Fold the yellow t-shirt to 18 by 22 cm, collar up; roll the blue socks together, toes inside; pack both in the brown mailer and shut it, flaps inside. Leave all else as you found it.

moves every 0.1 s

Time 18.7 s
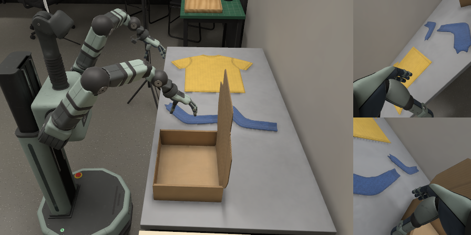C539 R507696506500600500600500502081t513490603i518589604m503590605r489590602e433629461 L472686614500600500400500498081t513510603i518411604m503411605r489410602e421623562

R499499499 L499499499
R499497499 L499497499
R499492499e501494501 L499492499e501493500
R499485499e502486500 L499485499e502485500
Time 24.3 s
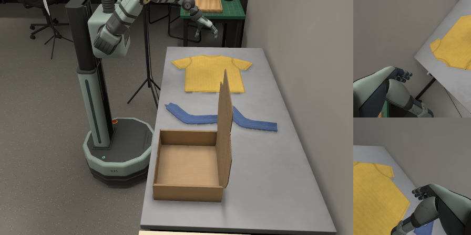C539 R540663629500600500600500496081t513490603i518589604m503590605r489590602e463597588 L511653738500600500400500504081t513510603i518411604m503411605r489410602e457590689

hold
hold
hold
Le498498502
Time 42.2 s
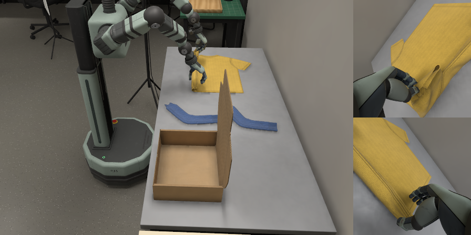C539 R528716605484599501599516496051t512507604i518570606m503571606r489571602e476616570 L535707675467595501406467504000t513463602i518452605m505455604r490458602e475605689

R493500503500500493500
R493501503500500494500
R493502502500500494500
R494503502500500494500
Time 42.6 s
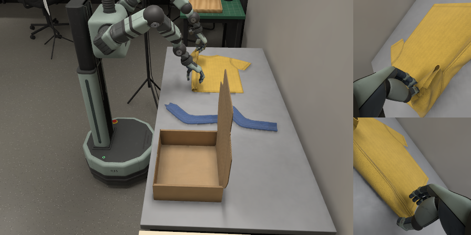C539 R526716606494600500600506496051t512507604i518570605m503571606r489571602e475616570 L535707675467595501406467504000t513463602i518452605m505455604r490458602e475605689

R495504502500500494500
R496506502500500496500
R497507501500500498500
R498510500
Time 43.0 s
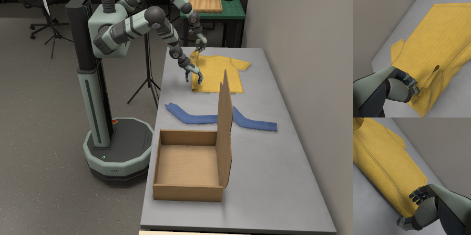C539 R525718606499600500600501496051t512507604i518570605m503571606r489571602e477617571 L535707675467595501406467504000t513463602i518452605m505455604r490458602e475605689

R499512500
R499512500
R499510500
hold
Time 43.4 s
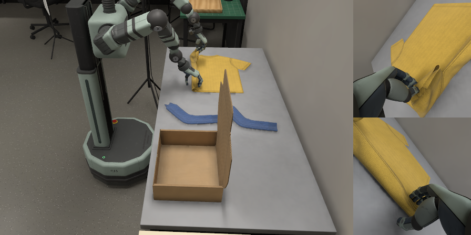C539 R525724606500600500600500496051t512507604i518570605m503571606r489571602e479621572 L535707675467595501406467504000t513463602i518452605m505455604r490458602e475605689

hold
Rt501502501i500499500m500498500r500499500
Rt501506501i500495500m500495500r500495500
Rm500495500
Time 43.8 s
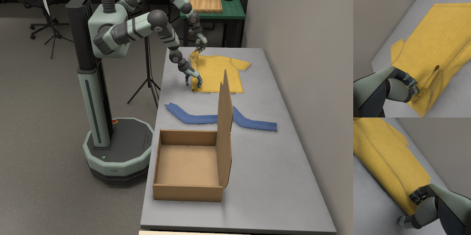C539 R525724606500600500600500496045t513510605i518568606m503568606r489569602e479621572 L535707675467595501406467504000t513463602i518452605m505455604r490458602e475605689

Rt500504500i500495500m500495500r500495500
Rt500504500i500495500m500494500r500495500
Rt500504500i500495500m500494500r500495500
Rt500504500i500494500m500494500r500495500
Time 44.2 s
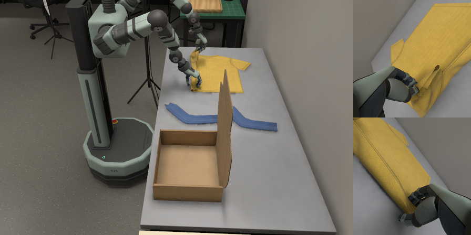C539 R525724606500600500600500496035t513514605i518562606m503562606r489563602e479621572 L535707675467595501406467504000t513463602i518452605m505455604r490458602e475605689

Rt500505500i500494500m500494500r500495500
Rt500505500i500494500m500494500r500495500
Rt500506500i500494500m500494500r500495500
Rt500506500i500494500m500494500r500495500
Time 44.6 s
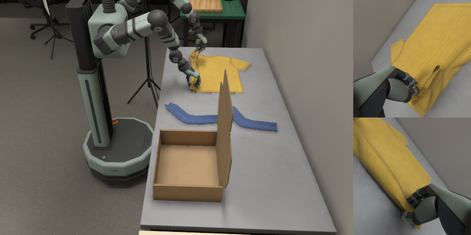C539 R525724606500600500600500496021t513521605i518554606m503554606r489557602e479621572 L535707675467595501406467504000t513463602i518452605m505455604r490458602e475605689

Rt500506500i500494500m500494500r500495500
Rt500506500i500494500m500494500r500495500
Rt499506500i500494500m500494500r500495500
Rt499507499i500494499m500494499r500495500
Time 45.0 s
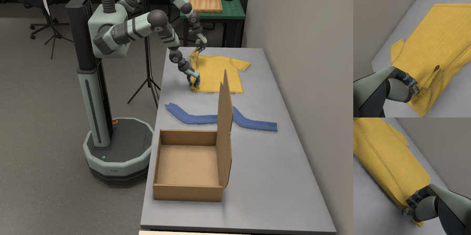C539 R525724606500600500600500496008t513527605i518548606m503547606r489551602e479621572 L535707675467595501406467504000t513463602i518452605m505455604r490458602e475605689

Rt500507499i500493499m500494499r500495500
Rt500507499i500494499m500494499r500495500
Rm500494500r500495500
Rt500502499i500494498m500493499r500495500
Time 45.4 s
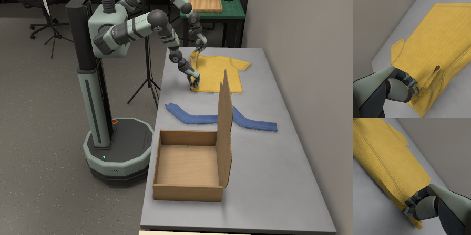C539 R525724606500600500600500496003t512529606i518544606m503544607r489545602e479621572 L535707675467595501406467504000t513463602i518452605m505455604r490458602e475605689

Rr500494500
Rr500494500
Ri499496499
hold
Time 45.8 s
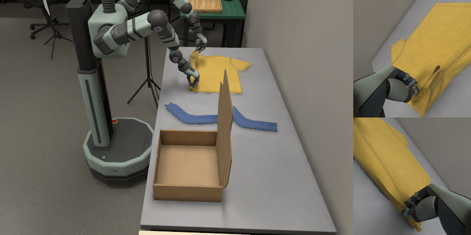C539 R525724606500600500600500496003t512526605i519542605m503541606r489539603e479621572 L535707675467595501406467504000t513463602i518452605m505455604r490458602e475605689

hold
Rt502518494i499493497m501493497
Rt504533485i498485492m502489494
Rt507544473i497477486m503485491
hold
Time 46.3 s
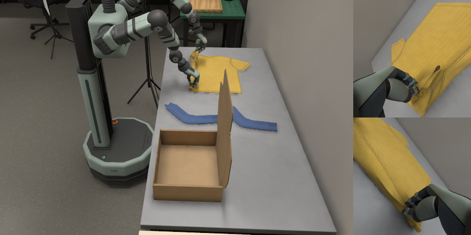C539 R525724606500600500600500496000t512528605i518541605m502540606r489539603e479621572 L535707675467595501406467504000t513463602i518452605m505455604r490458602e475605689

hold
hold
Rt507543473i497476486
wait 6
R500498501500500502500 L502499500500500501500
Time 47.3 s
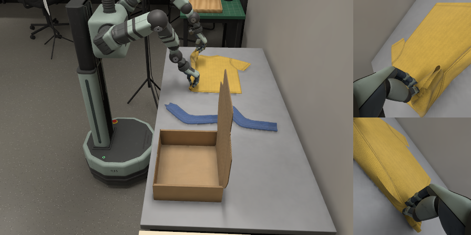C539 R525724606499600500600501496000t512529605i518542605m502541607r489539603e479621572 L535707675467594501406467504000t513463602i518452605m505455604r490458602e475605689

R501496500500500504500 L504500500500500502500
R502495500500500505500 L505501501500500502500
R503494500500501506500 L506500501500500502500
R504493500500501507500 L506501500500500502500
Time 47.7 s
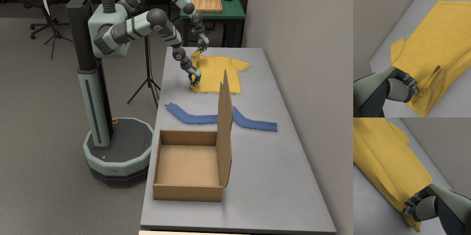C539 R526723606492600500600508495000t512529605i518542605m502541607r489539603e478619572 L537707675464593501407464504000t513463602i518452605m505455604r490458602e477607689

R505493500500500508500 L507501500500500502500
R505494500500500508500 L508502500500500502500
R506495500500500508500 L509503500500500503500
R507496500501500509500 L509503500500500503500
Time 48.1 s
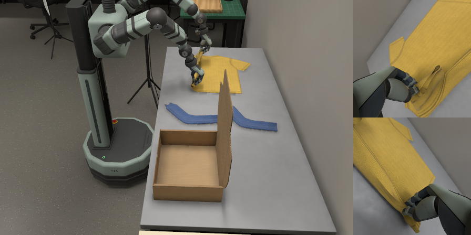C539 R528720606478598501598522495000t512529605i518542605m502541607r489538603e478619572 L542708675460592501408460504000t513463602i518452605m505455604r490458602e480611689

R507496500501500510500 L509504500501500503500
R508496499500500510500 L510506499501500503500
R509496499500500509500 L511506499500500503500
R509498500500500510500 L510507500500500503500
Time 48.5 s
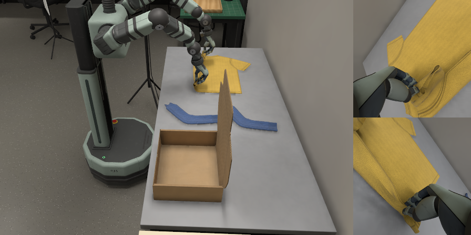C539 R531718606466594502594534495000t512529605i518542605m502541607r489538602e480620575 L546710674456590502410456504000t513463602i518452605m505455604r490458602e484618688

R509499500500500510500 L509508501500500503500
R509499499500499509500 L509508501500500503500
R508500499500500509500 L508508500500500503500
R508502499500500509500 L507508500500500503500m499510495
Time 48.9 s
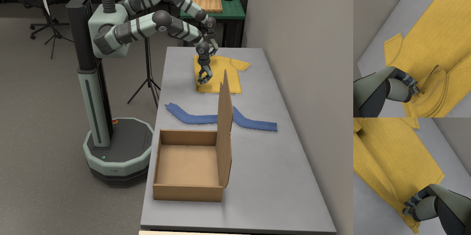C539 R535718606452588502588548495000t512529605i518541605m502541607r489538602e483625581 L550714674452588502412452504000t513462602i518452605m505455604r490458602e487625688

R507503499501500509500 L506509500500500503500
R507503500501500509500 L505509500500500502500
R506504500500500508500 L505508500500500502500i498525487
R505505500500500507500 L504508500500500502500t506467478r500501500
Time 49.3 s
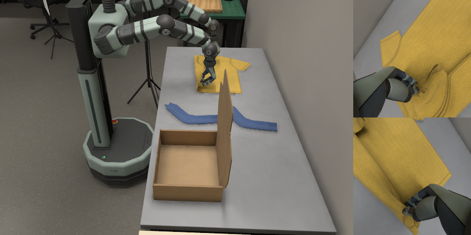C539 R538720606441581503580559496000t512529605i518541605m502541607r489538602e486632588 L553718674448586502414448504000t513462602i518452605m503456604r490458602e490633688

R505504499500500506500 L503508500501500502500
R504504499500500506500 L502506500501501502500
R503504500500500505500 L501505500500501502500t506467477i498526486
L500503500m501510494
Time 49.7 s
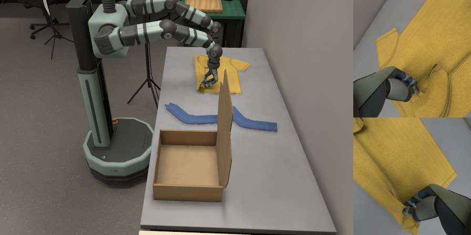C539 R541722606433575503574567496000t512529605i518541605m502541607r489538602e488640594 L555722674445584503416445504000t512462602i518452606m503456604r490459602e492640687

hold
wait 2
Lt506467477
hold
hold
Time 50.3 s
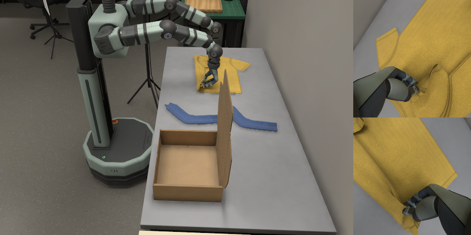C539 R541722606434575503575566496000t512529605i518541605m502541607r489538602e488641594 L555722674445584503416445504000t513462602i518452606m504455604r490459602e492640687

R498499499 L497499499
hold
hold
hold
hold
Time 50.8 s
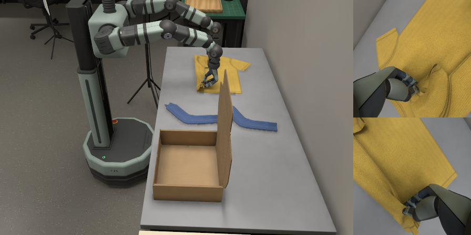C539 R541722605434575503575566496000t512529605i518541605m502541607r489538602e488640594 L555722674445584503416445504000t513462602i518452606m504455604r490459602e492640687

R496501500 L500501500
R493502500500499500500 L500502501500499500500
R493502500 L500502501
R493502500t506542474 L500501501t506468478i497526487
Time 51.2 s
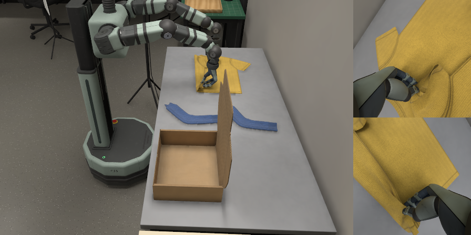C539 R539723605434575503575566497000t512529605i518541605m502541607r489538602e488639593 L555722674445584502416445504000t513462602i518452606m504455604r490459602e492642687

R494501500501500501500t505534483i498483491m502490493r500502500 L498500500500500499500t504475485i498520490m500507496r500498500
R495498500t502520494i499493497m501497497r500504500 L497498500t501492496i499509496m500502499r500495500
R496497500500500500500t500504499i500505500m501507499r500509500 L496497500t500509502i499498499m499494501r500491500
R497497500t500505500i500502500m501503499r500505500 L496497500t500507502i499501499m500497501r500495500
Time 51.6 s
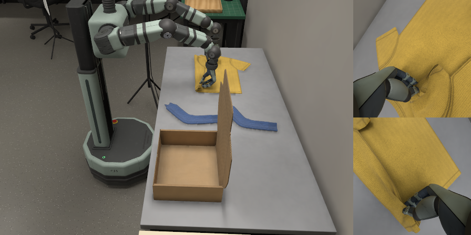C539 R538723606433574503574567497001t513530605i518544606m503544607r489542602e488638592 L555722674446584502416446504000t512463602i519452605m504454605r490455602e492640687

R497498500t500501499i500505499m501505498r500506500 L496497501t500512503i499497500m500494501r500494500
R496498500t500502499i500502499m501501498r500502500 L496498501t500506501i500498500m500498500r500497500
R496497500t500499499i499505498m500505498r500505500 L496498500t500506500i500495500m500495500r500494500
R496497500i499503499m500503499r500502500 L496497500t500501500i500499500m499500500r500499500
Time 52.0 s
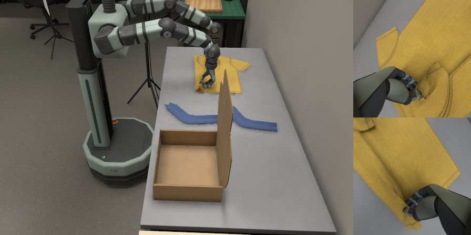C539 R537722606433574503574567497005t513531604i518549605m504549604r489548602e488637591 L554722674446584502416446504011t512473605i518450605m504449605r490449602e492639687

R496497500t500495500i499505500m500505500r500505500 L496497500t500503500i500496500m500497500r500496500
R498497500i500503501m500502501 Lt500501500i500498500m500499500r500498500
R504496499500500498500t500493500i501505501m500505501r500507500 L504497500500500499500t500505500i500495500m500495500r500495500
R510496499500500495500t500492500i501507501m500507501r500508500 L512496500500500497500t500507500i500493500m500492500r500493500
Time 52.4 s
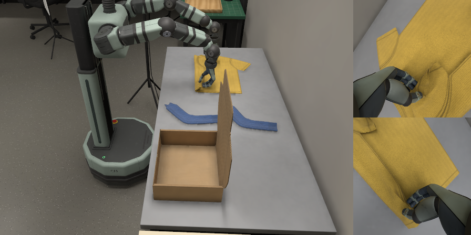C539 R537721606434575503575566497015t513526604i517554605m504553605r489553602e487636591 L555721674446584502416446504016t512475605i518446605m503446605r490445602e491638687

R515494499500500493500t500490500i500509500m500510500r500510500 L517495500500500496500t500509500i500491500m500491500r500491500
R517493498500500492500t500499500i500501500m500501500r500501500 L518493499500500495500t500501500i500500501m501500500r500500499
R514492498499500491500t500498500i500501500m500501500r500502500 L516492499500500494500t500501500i500499500m500499500r500499500
R511491498499500489500t500496500i500503500m500503500r500503500 L513492499500500492500t500503500i500497500m500497500r500497500
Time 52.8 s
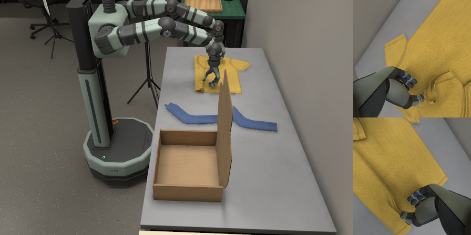C539 R545719605443582502582557497026t513520604i518559605m504559605r489559602e487635591 L563719674452588502412452504027t512480605i518441606m504441605r490441602e492644687

R508491498500500488500t500492500i500508500m500508500r500508500 L511491500500500490500t500508500i500492500m500492500r500492500
R506490498500500487500t500491500i500508500m500508500r500508500e496490484 L510490500499500489500t500508500i500492500m500492500r500492500
R505490498500500486500 L510489499499500488500
R505490498499500485500 L509490500500500488500
